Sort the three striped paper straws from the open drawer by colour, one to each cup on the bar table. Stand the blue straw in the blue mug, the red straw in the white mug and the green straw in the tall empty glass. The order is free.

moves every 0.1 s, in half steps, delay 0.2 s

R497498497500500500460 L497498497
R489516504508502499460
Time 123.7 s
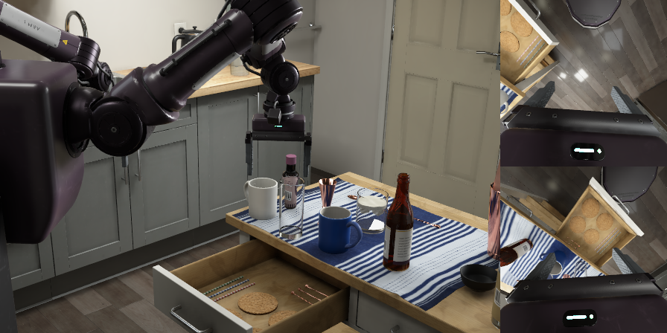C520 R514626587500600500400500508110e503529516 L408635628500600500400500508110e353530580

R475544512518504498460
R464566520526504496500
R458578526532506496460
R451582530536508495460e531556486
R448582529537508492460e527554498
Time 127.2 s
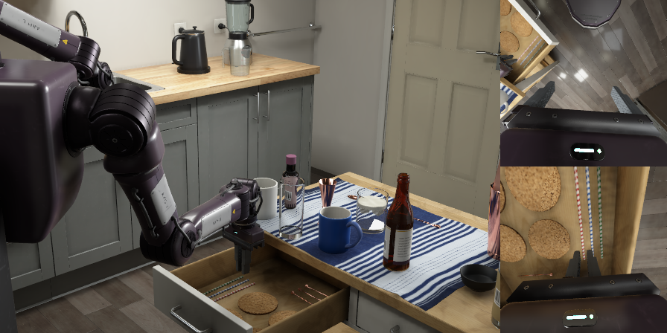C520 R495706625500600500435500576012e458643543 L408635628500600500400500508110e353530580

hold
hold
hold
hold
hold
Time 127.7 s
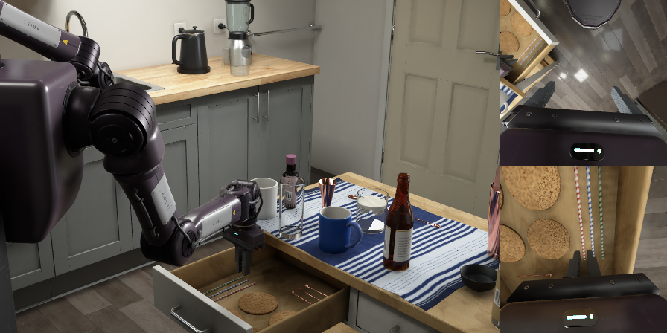C520 R495707625500600500435500576012e458643542 L408635628500600500400500508110e353530580

hold
R497496497
hold
R497496497
hold
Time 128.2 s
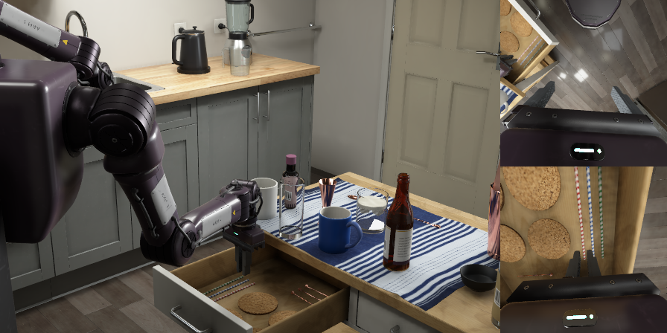C520 R495707625500600500435500576012e458643542 L408635628500600500400500508110e353530580

hold
R497500497
R499516498
R503534501
R503540501
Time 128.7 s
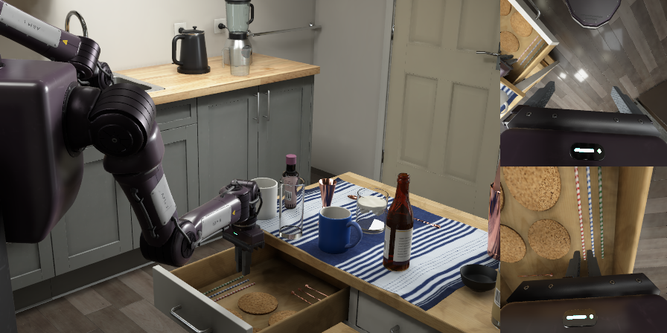C520 R495707625500600500435500576012e458643542 L408635628500600500400500508110e353530580

R500540500
R497532499
R497520499
R499508498
hold
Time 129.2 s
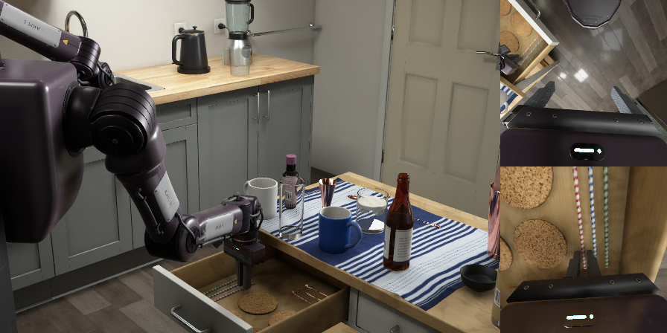C520 R495718626500600500435500576012e460642544 L408635628500600500400500508110e353530580

hold
hold
R497498497500500500497
hold
hold
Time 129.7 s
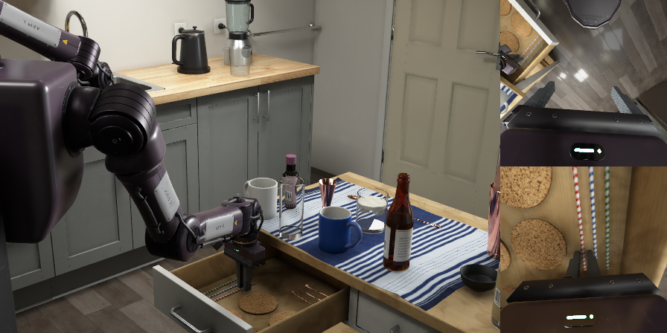C520 R496719626500600500435500576012e460642545 L408635628500600500400500508110e353530580

R497496499500500500497
hold
hold
R497482499502500499500
R500456500505498496500
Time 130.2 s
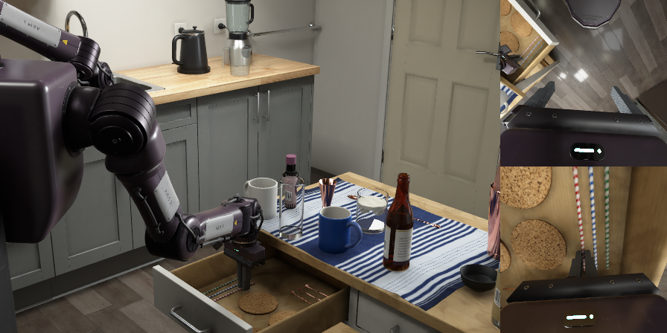C520 R495719626500600500435500576005e460642545 L408635628500600500400500508110e353530580

R501428502510496491507
R502408506512494486500
R503396510515492483500
R507392515517490480500
R509392520519488479500
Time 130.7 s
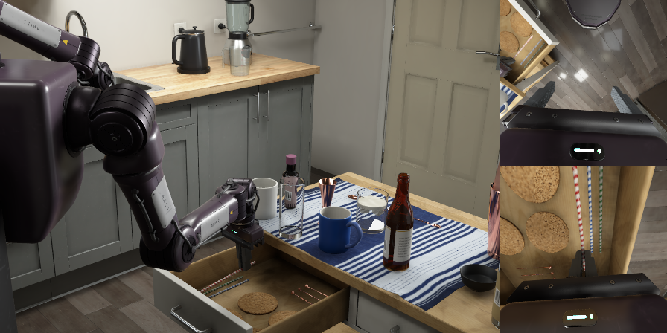C520 R496702627508599508432499573005e458645539 L408635628500600500400500508110e353530580

R510392524521486479500
R510394524523486480500
R508394527525484480500
R508398527527482479500
R508402527527482479500
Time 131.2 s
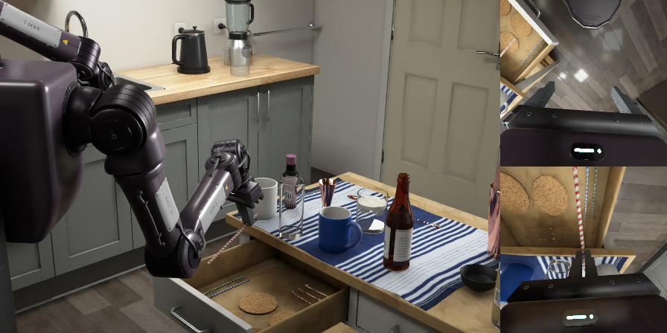C520 R499676633523593527425500566005e461646533 L408635628500600500400500508110e354530580

R509404529527484481500
R508406533528484483500
R510408537528484483500
R509410541529482485500
R513414546529482485500
